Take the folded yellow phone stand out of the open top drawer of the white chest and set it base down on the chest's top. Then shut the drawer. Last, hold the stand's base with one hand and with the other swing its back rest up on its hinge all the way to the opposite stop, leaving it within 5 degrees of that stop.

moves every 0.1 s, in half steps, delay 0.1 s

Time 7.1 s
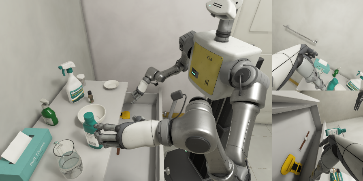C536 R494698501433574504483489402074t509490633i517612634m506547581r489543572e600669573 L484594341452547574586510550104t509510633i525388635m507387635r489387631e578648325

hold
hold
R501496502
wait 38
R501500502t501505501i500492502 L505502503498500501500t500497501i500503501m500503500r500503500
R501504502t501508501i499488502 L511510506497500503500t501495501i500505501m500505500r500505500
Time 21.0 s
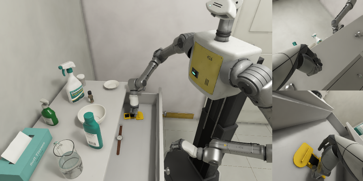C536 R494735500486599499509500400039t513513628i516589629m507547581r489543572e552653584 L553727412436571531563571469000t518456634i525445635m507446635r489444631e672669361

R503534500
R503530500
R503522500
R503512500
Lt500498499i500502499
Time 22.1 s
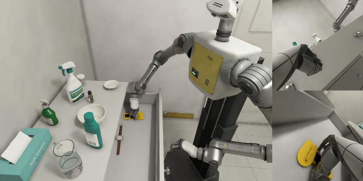C536 R495742500486599499509500400039t513513628i516588629m507547581r489543572e552656581 L553727412436571531563571469000t518456634i525445636m507446635r489444631e672669361

R501508502i500495495 Lt500497499
Rt501504496i500494496 Lt500497499
Rt501502498i501495499 Li500499500
Ri501495500 Lt501497499
Rt500501501i500501500
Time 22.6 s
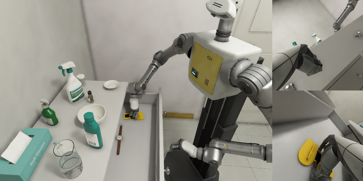C536 R495743500486599499509500400031t514518623i516582624m507547581r489543572e552657581 L553727412436571531563571469000t517457635i525448635m507446635r489444631e672669361

Rt499504503i500496499m500500498r500500499
Rt500504503i500497499m500500497r500500498
Rt500505499i501493498r500500497
Rt500505498m500500498
Rt500506498m500500498r500501498
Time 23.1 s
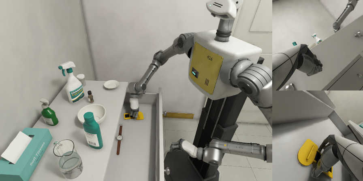C536 R495743500486599499509500400029t514518625i517580624m507547578r489543570e552657581 L553727412436571531563571469000t517458635i524448635m507446635r489444631e672669361

Rt500508499i501493499
Rt501509499m500500498r500501499
Rt501510498i501492498r500500499
Rt500510498i501491498 Li501498500
Rt501511498i502490498m500500499r500500498 Li501498500
Rt501512498i502489497 Lt501497499i501498500
Rt501513498i502488497m500500499 Lt500498499
Rt501514497m500500499
Rt501515497i502487496r500500499
Rt501516497i502486496m500500499 Lt501497499
Rt501516497i502485496m500500499
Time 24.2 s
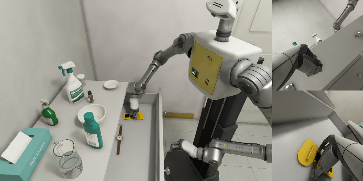C536 R495743500486599499509500400030t514518624i517580623m507548573r489544565e552657581 L553727412436571531563571469000t517458634i525448635m507446635r489444631e672669361

R502498499t501517496i502484495m500500498r500501499
R503492500t501518496
R504480502500502500500t502519496i503483495
R510460502500504500500t502520495i503482494r500500499
R517440501500506500500t502521494m500500499
R525420502500510500500t501517495i502485496e529474530
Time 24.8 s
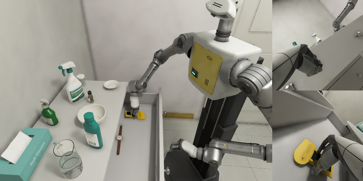C536 R496737501486599499507500400008t517532621i519565619m507547572r489545564e553655583 L553727412436571531563571469000t517458634i525448635m507446635r489444631e672669361

R532406504500512500500t500513497i501489498r500500499e536468535
R534402502500512500500t499494504i498508506m500500509r500498508e532464533
R521434500500508500500t498493504i498509506
Rt499496504i499505505m500500508
Rt500502501
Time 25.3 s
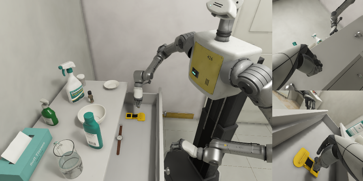C536 R502717501486599500498500400004t517536622i519566623m507547579r489543570e561647591 L554727412436570531563571469000t517458634i525448635m507446635r489444631e672669361

R500500500t500504500i500496500
Rt501505500i500495500
Rt501505500i500495500
Ri501495500
Rt500498500i500501500
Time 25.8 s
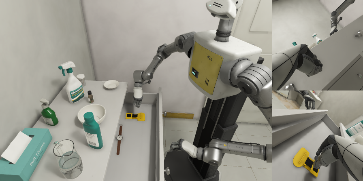C536 R502718501486599500498500400000t518543622i519560624m507547580r489543571e560647591 L553727412436571531563571469000t517458634i525448635m507446635r489444631e672669361

R502500499t499494500i499506500
R500502497t498490500i498509500
R497510497t498489500i498511500
R492516497500502500500t498488500i499511500 Li501497500
R490520495t498489500i499511500 Li501497500
